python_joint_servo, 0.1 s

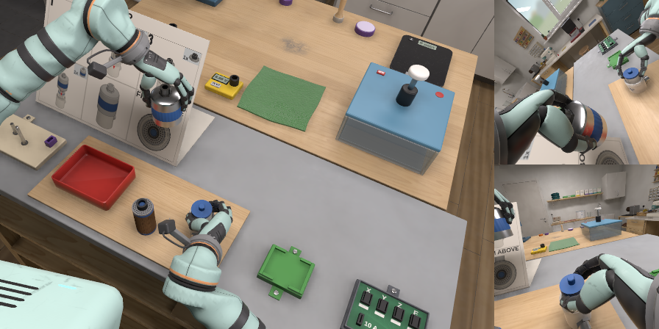R joints 48 15 -47 120 28 -106 149, 489 64 84, 40 70 -59, 87 -50 0, 36, tips 13 16 105, 18 64 105, 3 65 105. L joints 81 57 -37 74 -114 100 121, 599 215 207, 0 0 -100, -47 88 0, 52, tips 13 -8 105, 17 -72 106, 4 -72 106. Torso joints 219. Base. Camera 126 -155 778, 58 22 -78, 47 -88 10
right.servo_j([0.838, 0.262, -0.825, 2.088, 0.488, -1.858, 2.607])
right.gripper.move(0.036)
right.move_thumb(0.013, 0.016, 0.105)
right.move_index(0.018, 0.064, 0.105)
right.move_middle(0.003, 0.065, 0.105)
left.servo_j([1.410, 1.001, -0.652, 1.300, -1.982, 1.754, 2.113])
left.gripper.move(0.052)
left.move_thumb(0.013, -0.008, 0.105)
left.move_index(0.017, -0.072, 0.106)
left.move_middle(0.004, -0.072, 0.106)
torso.move(0.219)
base.move(0.000, 0.000, 0.000)

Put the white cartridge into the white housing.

right.servo_j([0.827, 0.236, -0.826, 2.081, 0.464, -1.896, 2.629])
right.gripper.move(0.022)
right.move_thumb(0.013, 0.015, 0.105)
right.move_index(0.019, 0.064, 0.105)
right.move_middle(0.002, 0.065, 0.105)
left.gripper.move(0.037)
left.move_thumb(0.015, -0.041, 0.097)
left.move_index(0.016, -0.050, 0.103)
left.move_middle(0.005, -0.059, 0.103)
